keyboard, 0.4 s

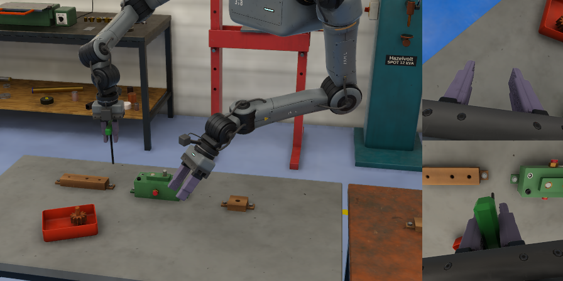R -329 772 1741, 0 100 0, 100 0 -1, 22. L -95 789 1419, -57 77 -27, -42 0 91, 52. Base. Camera 971, 0 41 91, 100 0 0

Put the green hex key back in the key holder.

R> a85 f6 w27 q31 x21
